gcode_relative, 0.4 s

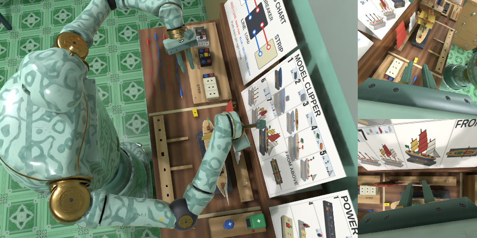R 608 -75 207, 39 8 -92, 21 -98 1, 24. L 457 215 237, 17 -64 -75, -97 -25 -1, 24. Base. Camera 372 -375 1225, 2 37 -93, 99 -14 -3

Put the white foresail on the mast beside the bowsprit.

T1 G91 G1 X6.7 Y-5.0 Z-19.0 A0.3 B-0.5 C-15.3 S24.0
